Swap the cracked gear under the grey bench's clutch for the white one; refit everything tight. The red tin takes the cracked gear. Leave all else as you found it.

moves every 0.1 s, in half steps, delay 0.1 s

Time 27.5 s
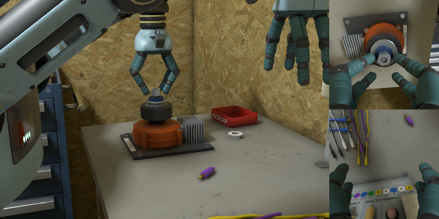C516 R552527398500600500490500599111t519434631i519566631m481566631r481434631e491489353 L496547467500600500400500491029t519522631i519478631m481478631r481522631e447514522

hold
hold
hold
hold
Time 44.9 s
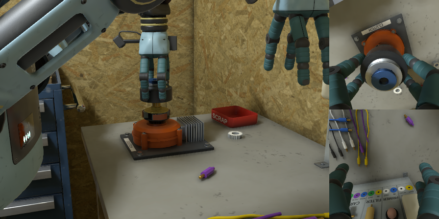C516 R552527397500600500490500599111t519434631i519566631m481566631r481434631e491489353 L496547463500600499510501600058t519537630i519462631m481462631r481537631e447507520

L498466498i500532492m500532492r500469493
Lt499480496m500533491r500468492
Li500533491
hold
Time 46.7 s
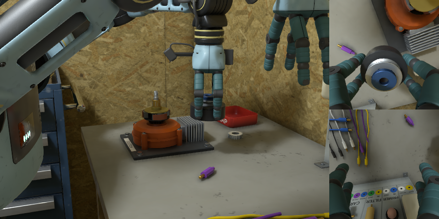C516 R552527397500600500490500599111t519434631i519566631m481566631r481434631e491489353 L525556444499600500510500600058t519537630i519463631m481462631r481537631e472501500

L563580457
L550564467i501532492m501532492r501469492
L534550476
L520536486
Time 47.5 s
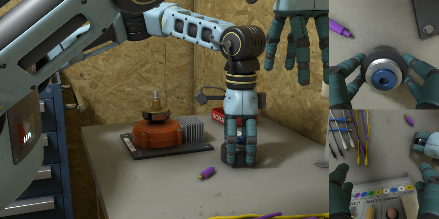C516 R552527397500600500490500599111t519434631i519566631m481566631r481434631e491489353 L538576435500600500510500600058t519537630i519463631m481462631r481537631e484508488

Li501532492m501532492r501469492
Li501532492m501532492r501469492
L498498500i501532491m501533491r501469492
Li501532491m501533491r501468492
Li501532491m501533491r501468492
L498498502i501532492m501533492r501469492
Li501532492m501532492r501469492
Li501532492m501532492r501469492
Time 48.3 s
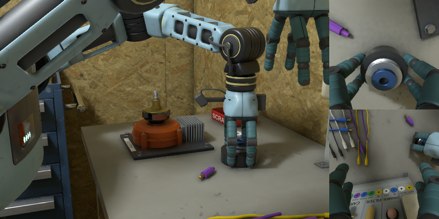C516 R552527397500600500490500599111t519434631i519566631m481566631r481434631e491489353 L539576436500600499510501600058t519537630i519463631m481462631r481537631e484509488

Li501532491m501533491r501469492
Li501532491m501533491r501469492
Li501532492m501533492r501469492
Lt499480497i502532492m502532492r502469492
L498500500t500490499i501517498m501517498r501484498
Lt500500499i500500499m500500499r500501500
Lt500502500i500498500m500498500r500502500
Lt500504500i500496500m500496500r500504500
L498492500t500510500i500491500m500490500r500510500
L498478500t499511500i500490500m500490500r500511500
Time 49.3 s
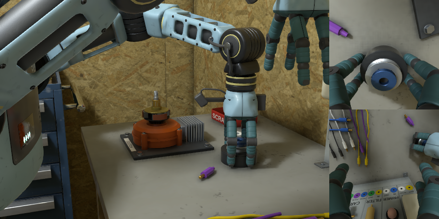C516 R552527397500600500490500599111t519434631i519566631m481566631r481434631e491489353 L539576436500600500510500600064t519539630i519460631m481459631r481540631e484509488

L494454500500502500500t499507501i500493500m500493500r500507500
L488430502500506500500i500497500m500498500r500502500
L468412508500520500500
L440406521500542500500t500499500m500501500
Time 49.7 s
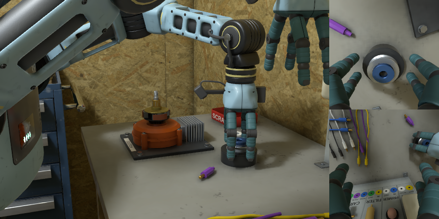C516 R552527397500600500490500599111t519434631i519566631m481566631r481434631e491489353 L538571436500600499511501599081t518549631i519451631m481451631r481549631e483507489

L410408533502564500500
L389414542502582500500
L379418548502590502500
L375424552500594502500e421494575
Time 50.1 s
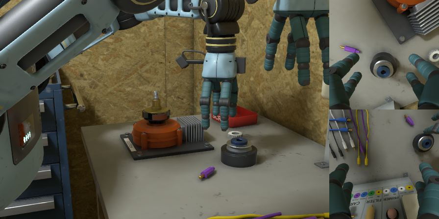C516 R552527397500600500490500599111t519434631i519566631m481566631r481434631e491489353 L527556440501600500539500592080t518548631i519451631m481451631r481549631e474501497

L377436562500596502500e415506577
L381454576502598502500e409522579
L397482580502590502500
L417512571502574502500
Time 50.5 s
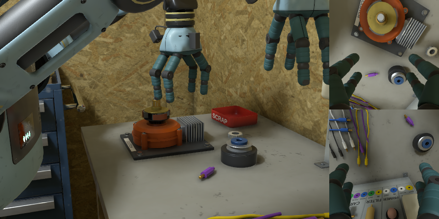C516 R552527397500600500490500599111t519434631i519566631m481566631r481434631e491489353 L508545450501600499580499560080t518548631i519451631m481452631r481548631e461502510

L445546551502552504500
L468574528
L486584510
L494574500
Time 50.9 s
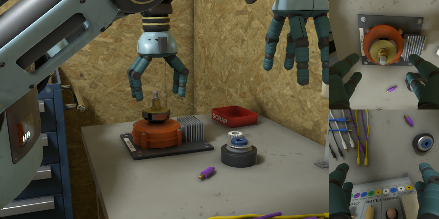C516 R552527398500600500490500599111t519434631i519566631m481566631r481434631e491489353 L497550460501600500595500530080t518548631i519451631m481452631r481548631e451510519

L496550498500502500500
L496526498
hold
L498502498
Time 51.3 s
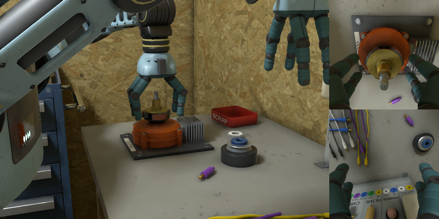C516 R552527397500600500490500599111t519434631i519566631m481566631r481434631e491489353 L496560461500600500596500528080t518548631i519451631m481452631r481548631e450513521

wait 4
L498498496
hold
L500498496
hold
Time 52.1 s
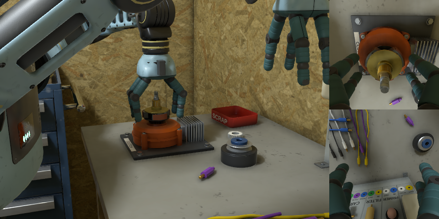C516 R552527397500600500490500599111t519434631i519566631m481566631r481434631e491489353 L496560461500600500596500528080t518548631i519451631m481452631r481548631e450514521

hold
hold
Lt500494500i500506500m500505500r500495500
L500498498500498500500t500488500i500512500m500512500r500489500
Lt500488500i500512500r500489500
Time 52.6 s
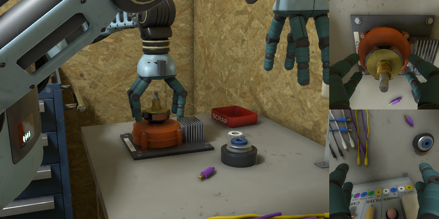C516 R552527397500600500490500599111t519434631i519566631m481566631r481434631e491489353 L497560460500600500596500528076t518545631i519454631m481453631r481547631e451514521

Lt500488500i500512500m500511500r500489500
Lt500488500i500512500m500512500r500489500
Lt500501500i500499500m500512500r500488500
Li500499500m500512500r500488500
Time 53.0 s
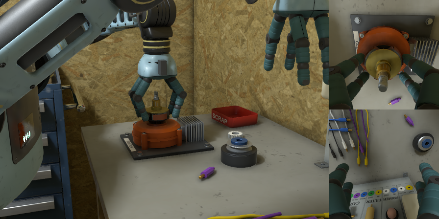C516 R552527397500600500490500599111t519434631i519566631m481566631r481434631e491489353 L497560460500600500596500529058t518535632i519461631m481467631r481534632e451514521

Lm500513500r500487500
Lt500495500i500506500m500504499r500496499
Lt500484497i500522496m500516494r500484494
Lt500473493i500539489m500531484r500469484
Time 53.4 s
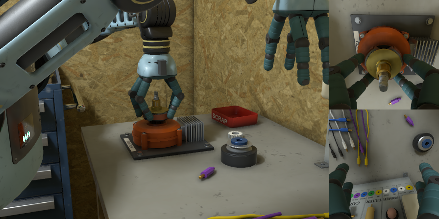C516 R552527397500600500490500599111t519434631i519566631m481566631r481434631e491489353 L497560460500600500596500529059t518537631i519461631m481476632r481524631e451513521

L500496498t500466488i500549480m500541475r500460476
L498488498r500462477
L498476498t500468489r500463478
L498460498
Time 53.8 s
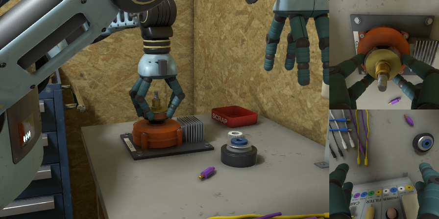C516 R552527398500600500490500599111t519434631i519566631m481566631r481434631e491489353 L497560461500600500596500529055t519534630i519463631m481478630r481520630e451513521

L498446498i500549480
L498432498e502472490
L498424496e502468488
L498430496
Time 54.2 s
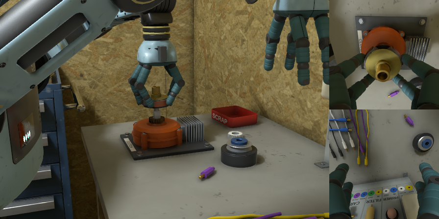C516 R552527397500600500490500599111t519434631i519566631m481566631r481434631e491489353 L497551461500600500596500529055t519534630i519463631m481478630r481520630e451511520

L498442496r500463479
L498464498
hold
hold
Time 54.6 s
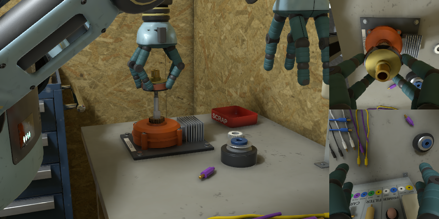C516 R552527397500600500490500599111t519434631i519566631m481566631r481434631e491489354 L497543460500600500596500529055t519534630i519463631m481478630r481521630e451507518

hold
Li500549479
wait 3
Lr500464479
hold
L498496494
L496494486
L496492474
L493488458
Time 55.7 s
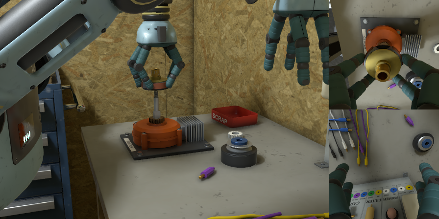C516 R552527398500600500490500599111t519434631i519566631m481566631r481434631e491489353 L497543460500600500596500529055t519534630i519463631m481478630r481521630e452506518

L493488444r500464480
L491494430
L491508426500502500500
L489530428i501549479
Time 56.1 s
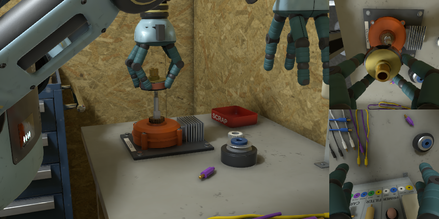C516 R552527397500600500490500599111t519434631i519566631m481566631r481434631e491489353 L496542453500600500596500529055t519534630i519463631m481478630r481521630e455504515

L491550434i501549479r501464480e538488469
L491566438i501549479m501540476r501464480
L491574440i501549479m501540476r501464480
L491576442i501549479m501540476r501464480
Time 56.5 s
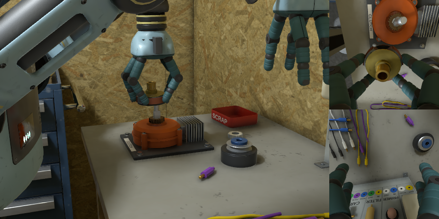C516 R552527397500600500490500599111t519434631i519566631m481566631r481434631e491489353 L495548442500600500596500528055t519534630i519463631m481478630r481521630e461501509

L491576442i501549479m501540476r501464480
L491574444i501549479m501540476r501464480
L491574444i501549479m501540476r501464480
L491568448i501549479m501540476r501464480
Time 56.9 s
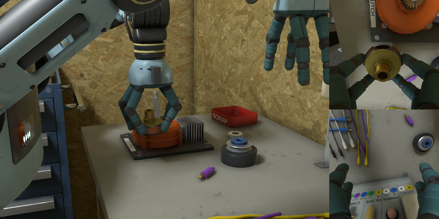C516 R552527397500600500490500599111t519434631i519566631m481566631r481434631e491489353 L494561432500600500596500528055t519534630i519463631m481478630r481521630e469502504

L491562454i501549479m501540476r501464480
L493552464i501549479m501540476r501464480
L496542474i501549479m501540476r501464481e522504476
L496532486i501549479m501540476r501464481e514504484
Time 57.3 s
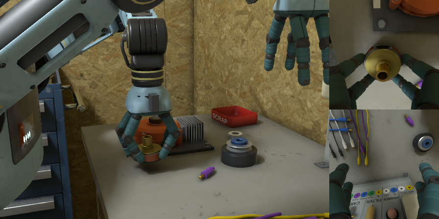C516 R552527397500600500490500599111t519434631i519566631m481566631r481434631e491489353 L493572425500600500596500528055t519534630i519463631m481478630r481521630e475504498

L496522494i501549479m501540476r501464481
L498512498i501548479m501540476r501464481
Li501548479m501540476r501464480
Li501549479m501540476r501464480
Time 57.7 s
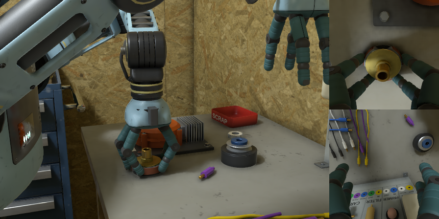C516 R552527397500600500490500599111t519434631i519566631m481566631r481434631e491489353 L493577423500600500596500528055t519534630i519463631m481478630r481521630e477504496

Li501548479m501540476r501464480
Li501548479m501540476r501464481
Lt499470490i501547481m501538478r501466482
Lt500485497i501524495m501520492r501482494
Lt500501500i500499500m500499500r500501500
Lt500502500i500497500m500498500r500502500
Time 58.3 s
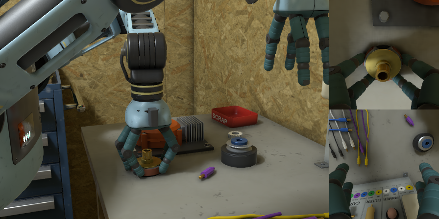C516 R552527397500600500490500599111t519434631i519566631m481566631r481434631e491489353 L493577423500600500596500528056t519535630i519462631m481478630r481521630e477505496

Lt500504500i500496500m500496500r500504500
L498490498t500511500i500489500m500481500r500519500
L498478498t500514500i500487500m500476500r500525500
L498456498t500508500i500492500m500482500r500519500
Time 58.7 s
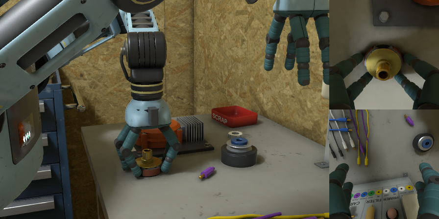C516 R552527397500600500490500599111t519434631i519566631m481566631r481434631e491489353 L493576423500600500596500528071t519542631i519455631m481468631r481531631e477504496

L498434500t500501500i500501500m500491500
L498428500t500497500i500505500m500498500r500502500
L498436500
L498456498
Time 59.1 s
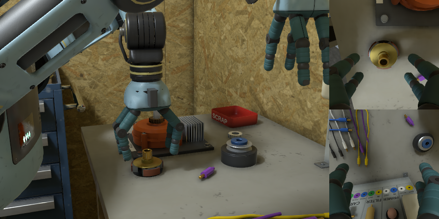C516 R552527397500600500490500599111t519434631i519566631m481566631r481434631e491489353 L493567423500600500596500528077t519546631i519453631m481455631r481545631e475502497

L498476498
hold
hold
hold
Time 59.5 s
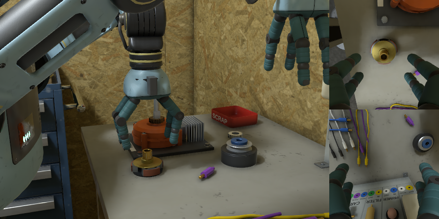C516 R552527397500600500490500599111t519434631i519566631m481566631r481434631e491489353 L493562423500600500596500528075t519546631i519454631m481455631r481545631e474500497

L502494508500496500500t500492500i500507500m500507500r500492500
L508486520500490500500t500487500i500511500m500512500r500487500
L519474540500482500500t500487500i500511500m500512500
L525464560500474500500t500495500i500511500m500511500r500494500
L531452582502466500500t500495500i500505500m500505500r500495500
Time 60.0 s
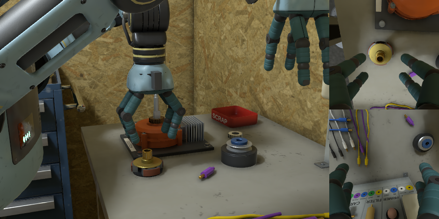C516 R552527397500600500490500599111t519434631i519566631m481566631r481434631e491489353 L495560427500600499594500534053t519533631i519464631m481465631r481534631e472500499

L531444600502460500500i500505500m500504500r500496500
L524436612502454500500t500489498i500516497m500516497r500483497
L510436618502452500500t500499500i500503500m500502500r500498500e425510559
L500448612502454500500e427514553
